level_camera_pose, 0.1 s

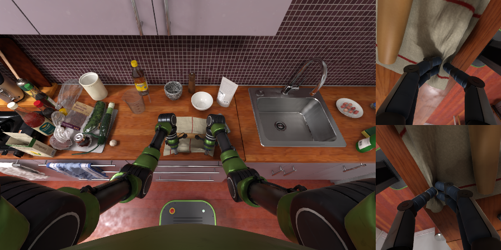R 118 930 363, 0 100 2, 31 -2 95, 0, tips 0 -11 146, 12 2 147, -12 2 147. L -83 931 371, 0 100 3, 32 3 -95, 4, tips 0 18 145, 12 -2 147, -12 -5 147. Base. Head 0 60. Camera 1829, 0 87 50, 100 0 0
R530733341500600502531498595000t500500500i500500500m500500500 L479733343500600503532503405004t500500500i500500500m500500500 B500500500 E500500

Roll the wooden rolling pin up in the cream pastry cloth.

Rt500525486i500480489m500480489 L479733343499600503531503405002i500501500m500504500
